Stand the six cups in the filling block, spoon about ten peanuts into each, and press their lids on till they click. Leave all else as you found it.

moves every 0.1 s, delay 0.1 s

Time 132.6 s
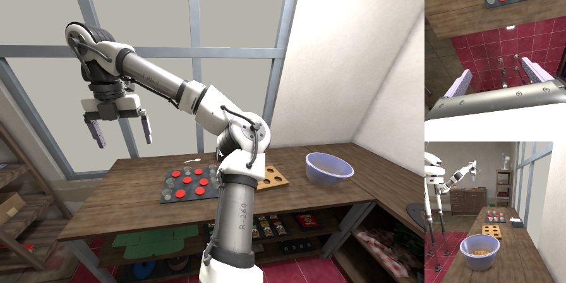C529 R438551340500600500598500519110e517535321 E489529

R500493500e500492500
Re500497500
hold
R500499500
hold
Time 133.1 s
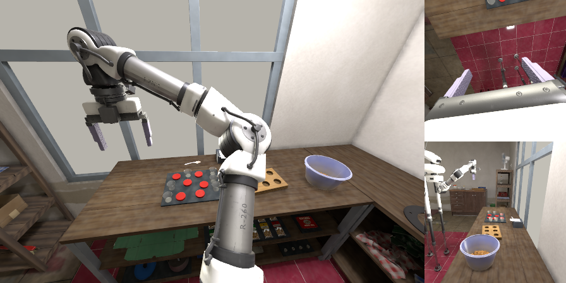C529 R438552340500600500598500519110e517535321 E489529

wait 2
B505496499
B513489498
B522481497
B530474495
B537468494
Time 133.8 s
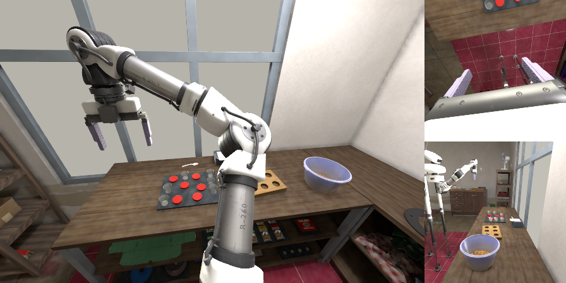C529 R438552340500600500598500519110e516535320 E489529

B543464493
B546461492
B548459492
B547459493
B544462493
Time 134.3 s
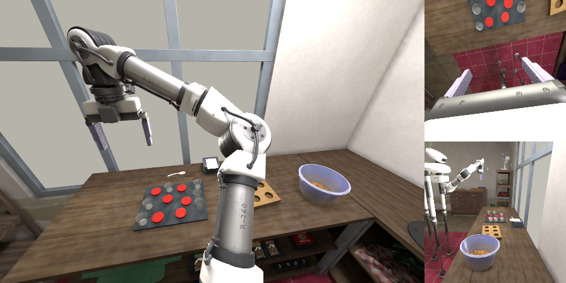C529 R438552340500600500598500519110e515535318 E489529

B539466493
B534471494
B527477496
B518485497
B509493498
